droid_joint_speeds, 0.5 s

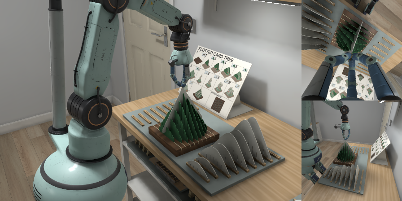R joints -10 4 108 -4 61 -78, 400 60 277, -1 -4 -100, 0 100 -4, 0, tips 0 -9 147, 5 4 146, -6 4 146. Torso joints 268. Base. Camera -313 -957 797, 43 79 -43, 86 -50 -5

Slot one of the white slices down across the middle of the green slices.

[0.00, 0.06, 0.07, -0.01, -0.12, 0.01, 1.00, 0.000, 0.000, 0.000, 0.000, 0.000, 0.000, 0.000, 0.000, 0.000, 0.000, 0.000, 0.000, 0.000]
